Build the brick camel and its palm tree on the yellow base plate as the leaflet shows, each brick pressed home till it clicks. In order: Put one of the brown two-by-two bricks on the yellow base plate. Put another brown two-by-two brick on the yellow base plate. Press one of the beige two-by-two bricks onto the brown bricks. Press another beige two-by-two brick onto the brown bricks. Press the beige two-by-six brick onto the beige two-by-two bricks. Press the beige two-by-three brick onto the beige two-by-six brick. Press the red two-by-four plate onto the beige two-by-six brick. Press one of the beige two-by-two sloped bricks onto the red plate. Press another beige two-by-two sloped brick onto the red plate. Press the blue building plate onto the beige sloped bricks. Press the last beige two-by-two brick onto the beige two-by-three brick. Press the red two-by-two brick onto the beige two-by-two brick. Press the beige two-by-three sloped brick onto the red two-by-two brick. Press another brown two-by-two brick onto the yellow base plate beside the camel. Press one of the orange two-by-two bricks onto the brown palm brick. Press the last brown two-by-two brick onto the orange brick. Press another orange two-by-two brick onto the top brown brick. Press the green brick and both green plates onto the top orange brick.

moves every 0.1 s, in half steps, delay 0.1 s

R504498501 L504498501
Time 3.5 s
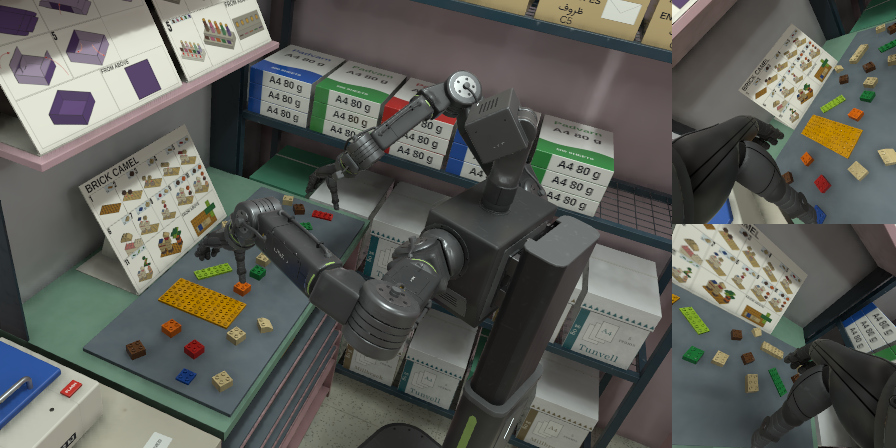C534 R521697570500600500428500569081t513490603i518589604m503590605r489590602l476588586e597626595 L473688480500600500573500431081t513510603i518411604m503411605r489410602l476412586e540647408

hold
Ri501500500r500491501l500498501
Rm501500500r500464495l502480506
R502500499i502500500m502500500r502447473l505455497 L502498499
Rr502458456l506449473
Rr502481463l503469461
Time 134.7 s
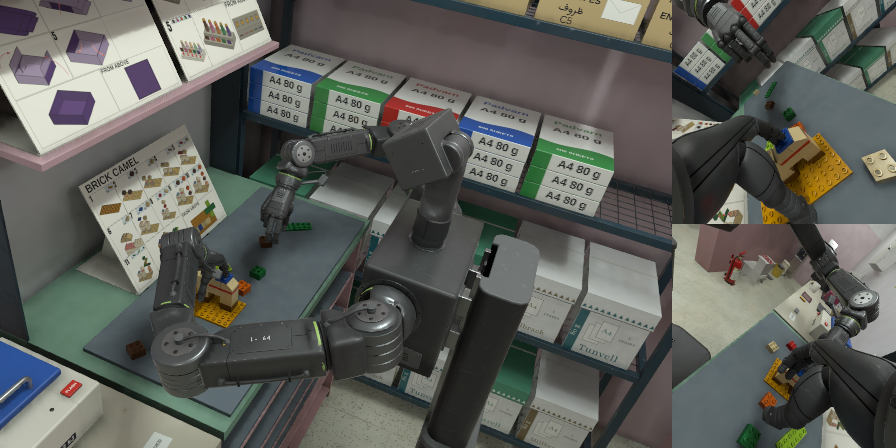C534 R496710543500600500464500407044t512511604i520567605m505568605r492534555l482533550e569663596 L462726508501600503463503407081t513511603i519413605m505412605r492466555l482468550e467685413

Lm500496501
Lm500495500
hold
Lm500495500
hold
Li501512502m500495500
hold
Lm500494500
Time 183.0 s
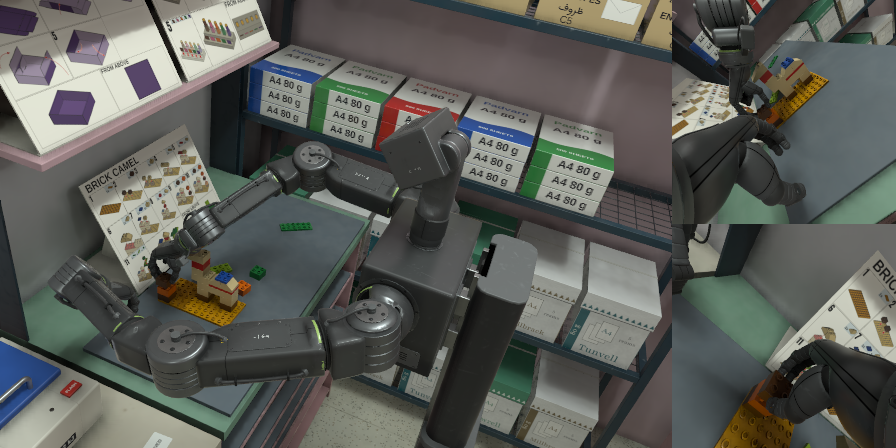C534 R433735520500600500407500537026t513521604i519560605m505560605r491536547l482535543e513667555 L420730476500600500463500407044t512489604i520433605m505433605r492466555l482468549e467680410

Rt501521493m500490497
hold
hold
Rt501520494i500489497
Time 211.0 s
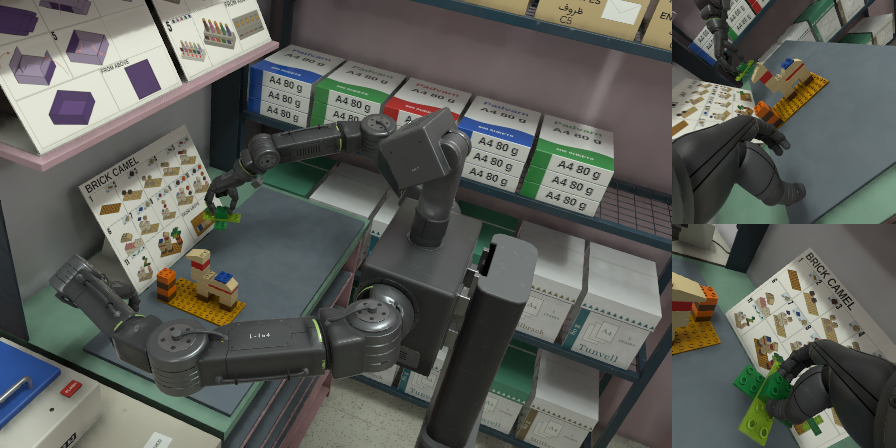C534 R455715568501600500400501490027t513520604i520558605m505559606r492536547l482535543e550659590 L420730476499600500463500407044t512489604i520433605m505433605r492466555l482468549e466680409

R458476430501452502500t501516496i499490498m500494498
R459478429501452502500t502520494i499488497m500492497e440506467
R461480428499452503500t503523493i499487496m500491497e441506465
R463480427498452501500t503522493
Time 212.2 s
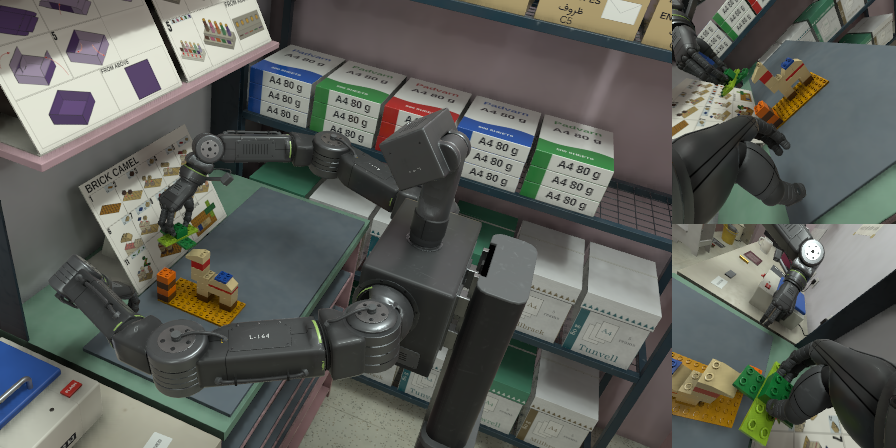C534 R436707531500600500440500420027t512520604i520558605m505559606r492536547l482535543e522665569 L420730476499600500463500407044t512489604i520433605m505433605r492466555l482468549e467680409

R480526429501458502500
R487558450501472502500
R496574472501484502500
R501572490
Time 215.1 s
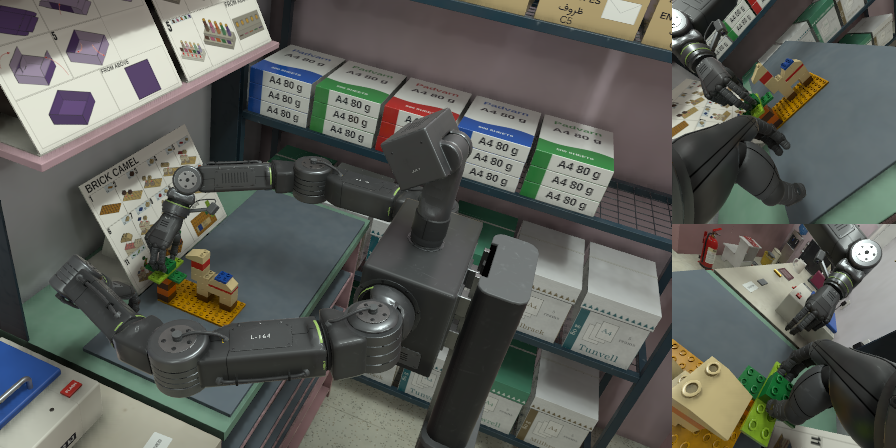C534 R433724520499600500461500408026t512519604i520558605m505559605r492536547l482535543e513676555 L420730476499600500463500407044t512489604i520433605m505433605r492466555l482468549e467680409

Rt504527491i498485496m499490497
Rt504529490m499489497
Rt504528490i498485495
Rt504527491
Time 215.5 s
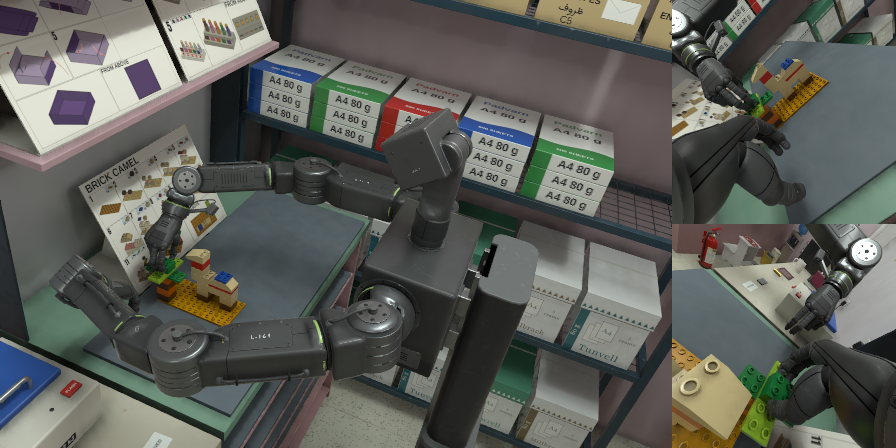C534 R433724520499600500461500408026t512520604i519558605m505559605r492536547l482535543e513676554 L420730476499600500463500407044t512489604i520433605m505433605r492466555l482468549e466680410

R504512500t502514497i499492499m500495499
R504508500t501500500i500500501m500499500
R504504500t500499500i500501500m500501500
R503498501t500499500i500501500m500502500
R504494502t500499500i500503500m500502500
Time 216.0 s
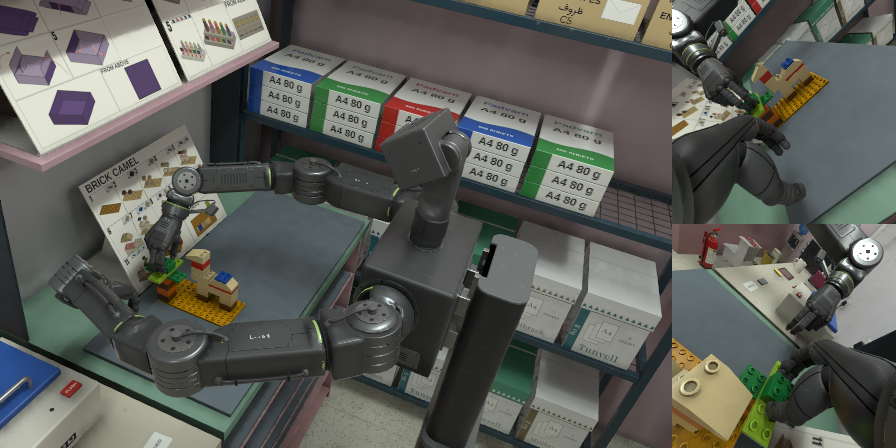C534 R433725520500600500461500408029t512517604i520559605m505559605r492536547l482535543e513676554 L420730476500600500463500407044t512489604i520433605m505433605r492466555l482468549e466680410

R505492502t500498500i500503500m500503500
R504482500t500493500i500508500m500507500r500499503l500499502
R504470500t501494500l501498503e498480497
R508458509t501496500r500498504l500499503
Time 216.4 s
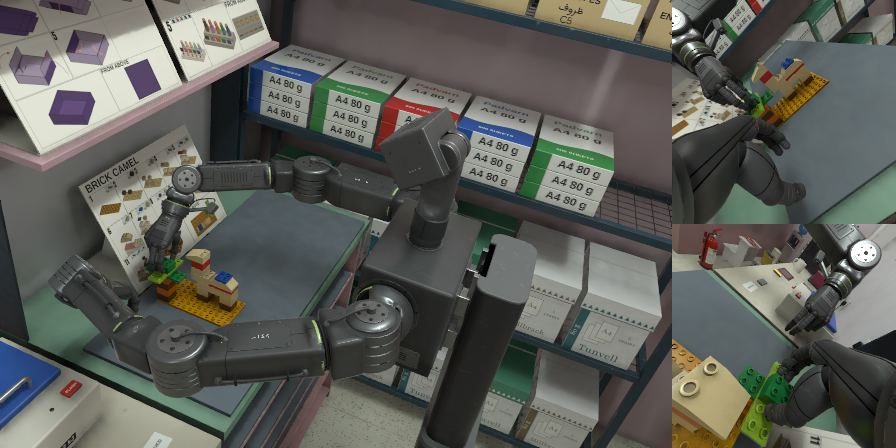C534 R433723520500600500461500408039t512513604i520565605m505565605r492535548l482534544e513676555 L420730476500600500463500407044t512489604i520433605m505433605r492466555l482468549e467680409

R514452524499500498500r500499504
R518464536499498498500r500500503l500500501
R519490538r500500503l500500501
R515510531l500500501
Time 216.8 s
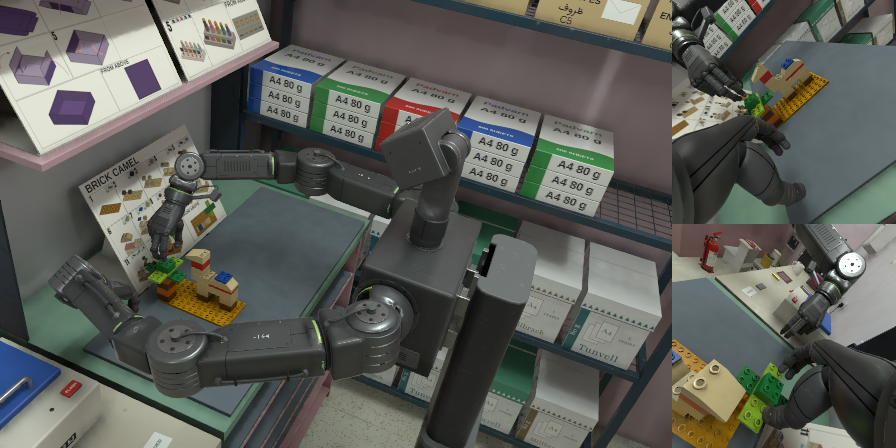C534 R435716524500600500461500408044t513511604i520568605m505567605r492534553l482534546e514671557 L420730476500600500463500407044t512489604i520433605m505433605r492466555l482468549e467680409

R510520517r500500502l500500501
R507520508l500500501
R505518502r500500501l500500501
R504516500l500500501
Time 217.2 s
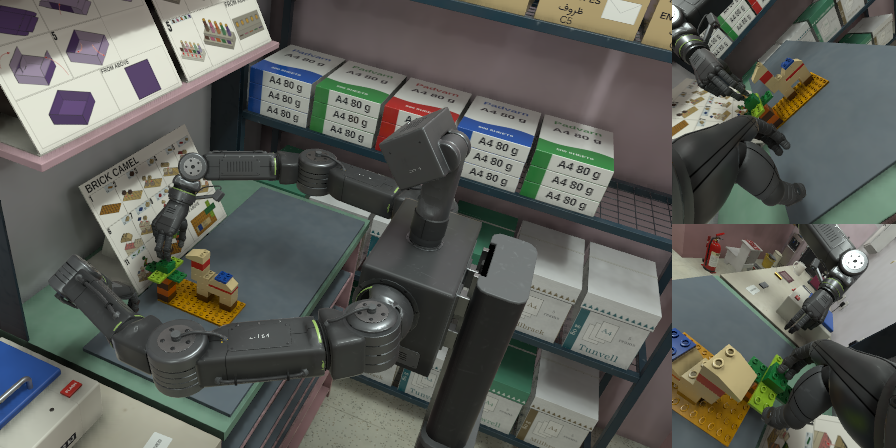C534 R436720527501600500461500408045t513511604i520568605m505567605r492534555l482534548e516673560 L420730476500600500463500407044t512489604i520433605m505433605r492466555l482468549e467680409

R504516500l501499502
R504518500
R503524501
R503526501i501501500
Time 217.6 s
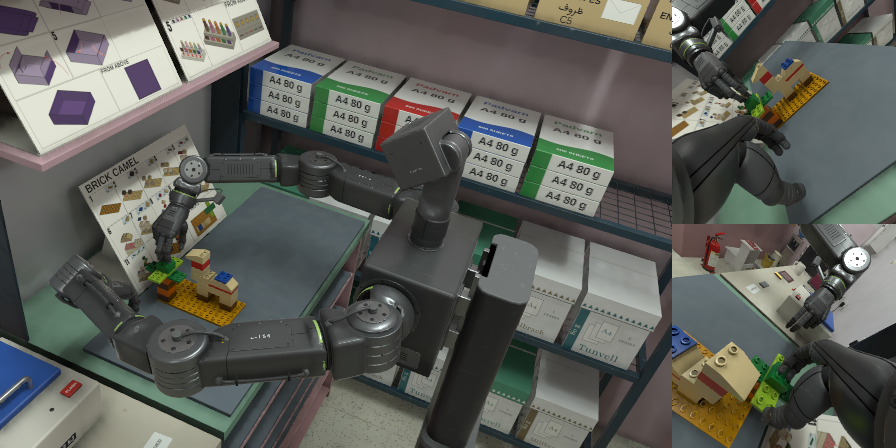C534 R436721527500600499461499408044t513511604i519567605m505567605r492534555l482533550e516674560 L420729476499600500463500407044t512489604i520433605m505433605r492466555l482468549e467680409

Rm501502501
hold
Ri501502501
Rm501503502
Ri501503501
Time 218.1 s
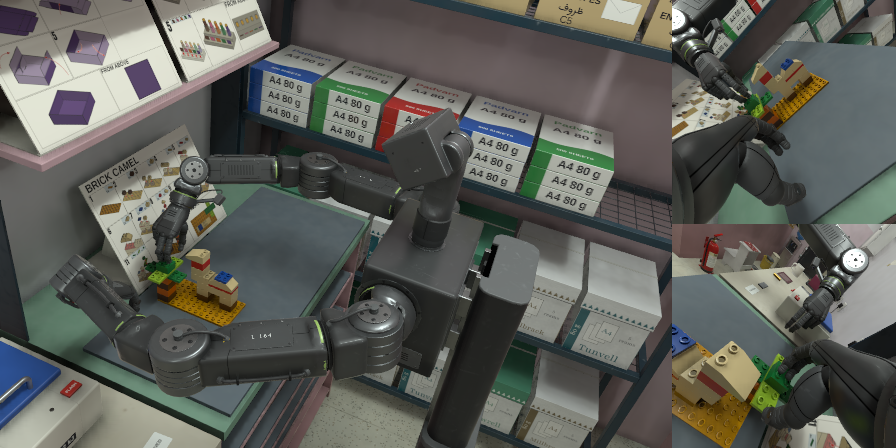C534 R436721527499600498461498408043t513511604i520566605m505566604r492534555l482533550e516675559 L420730476499600500463500407044t512489604i520433605m505433605r492466555l482468549e466680410

R504522502m500504502
R504512502
R504500502i501503501m500504503
R504486502i501503501
R506472506503502498500m500504502
R515458526502510499500e516470528
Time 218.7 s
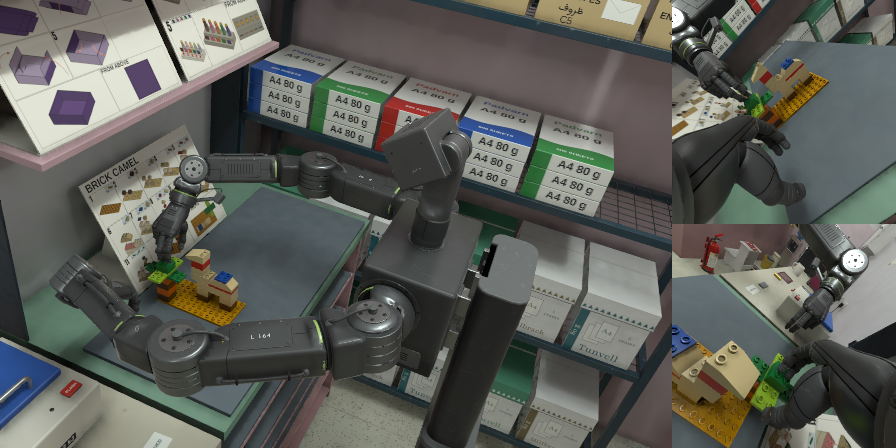C534 R436720527500600499461499408046t513511604i521569606m506568606r492534555l482533550e516675560 L420730476500600500463500407044t512489604i520433605m505433605r492466555l482468549e466680410

R527444551500522500500i499499500m500499499
R541440580500532500500i499498499m500497498
R548440601500540500500
R552442611500544500500
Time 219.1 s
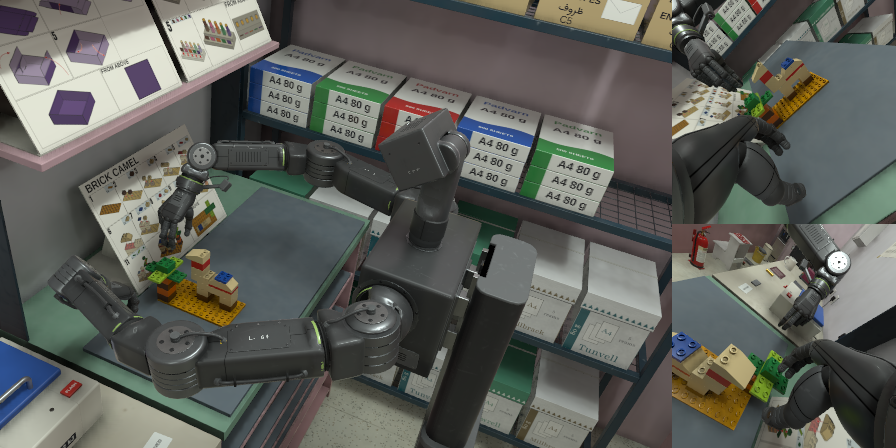C534 R440711536500600500449500414045t513511604i520568605m506568605r492534555l482533550e524668572 L420730476500600500463500407044t512489604i520433605m505433605r492466555l482468549e467680409

R551446614499546498500e578466568
R548450604499542498500e573468555
R542456591500538500500e561472543
R533468571500530500500
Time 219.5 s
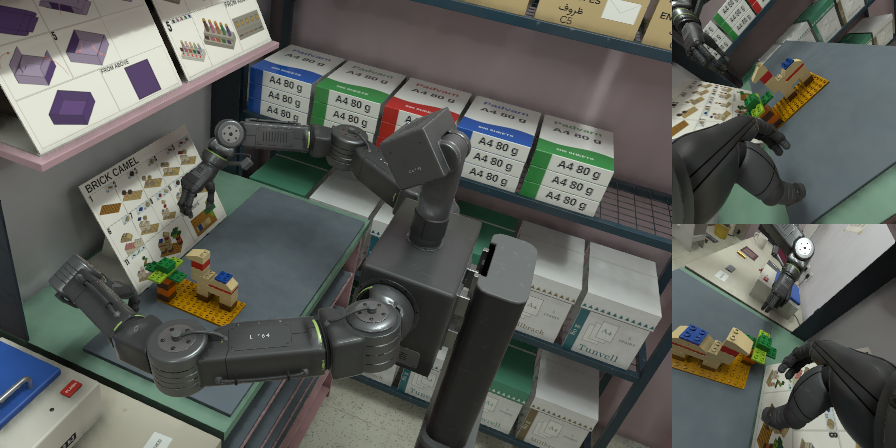C534 R447703555500600499429499430045t513511604i520568605m505568605r492534555l482533550e538662583 L420730476500600500463500407044t512489604i520433605m505433605r492466555l482468549e467680409

R525476552500522500500
R515486531
hold
hold
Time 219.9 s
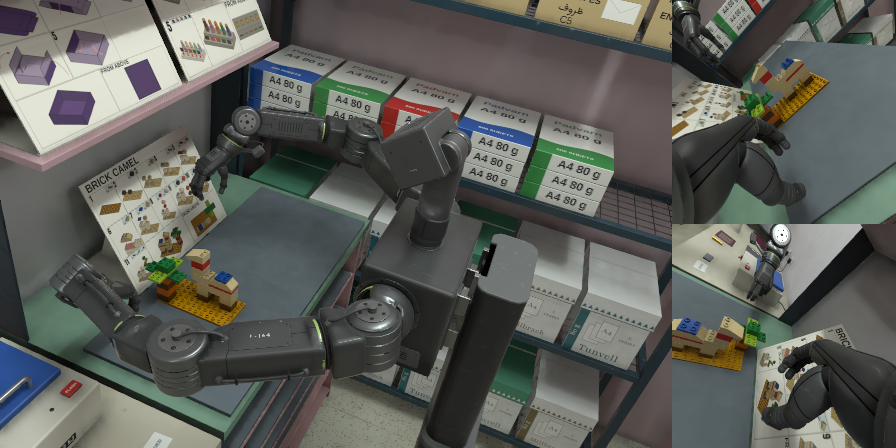C534 R451699564499600499421499439045t513511604i520568605m505568605r492534555l482533550e542661586 L420730476500600500463500407044t512489604i520433605m505433605r492466555l482468549e467680409

hold
hold
hold
R502500496
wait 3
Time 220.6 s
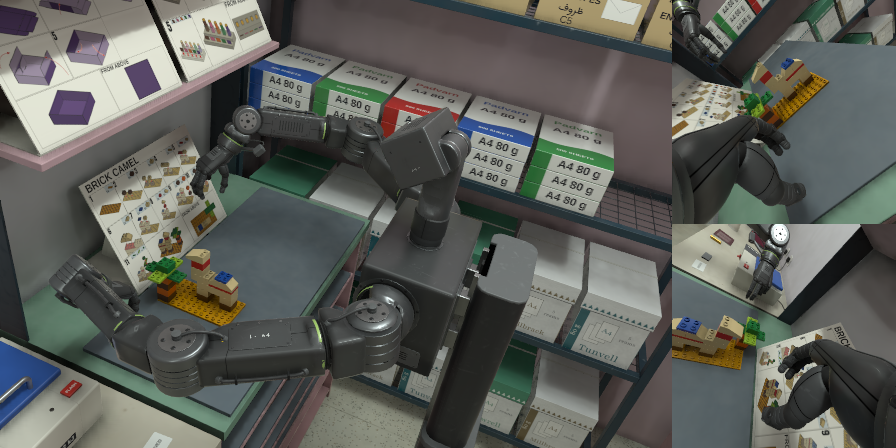C534 R451699564500600499421499439045t513511604i520568605m505568605r492534555l482533550e542661586 L420730476500600500463500407044t512489604i520433605m505433605r492466555l482468549e467680409

hold
hold
hold
hold
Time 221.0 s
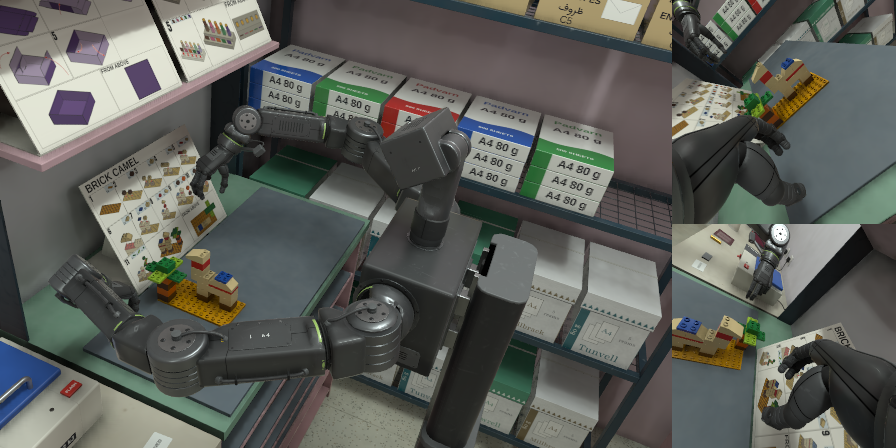C534 R451699564500600499421499439045t513511604i520568605m505568605r492534555l482533550e542661586 L420730476500600500463500407044t512489604i520433605m505433605r492466555l482468549e467680409

hold
hold
hold
hold
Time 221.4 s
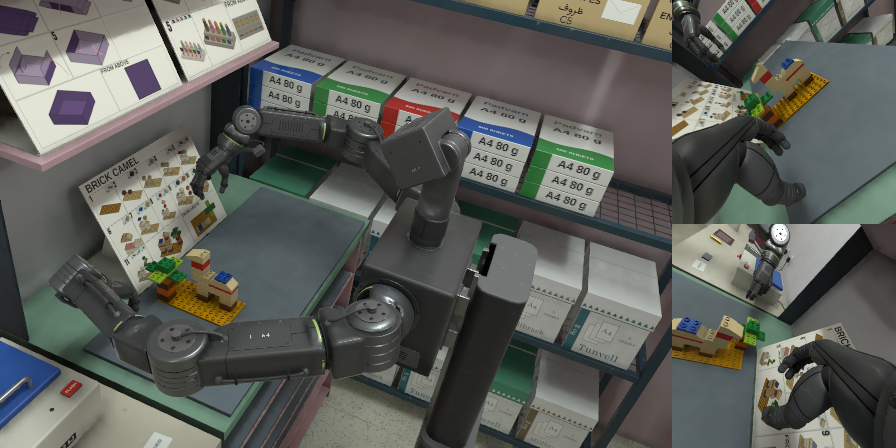C534 R451699564500600499421499439045t513511604i520568605m505568605r492534555l482533550e542661586 L420730476500600500463500407044t512489604i520433605m505433605r492466555l482468549e467680409

done
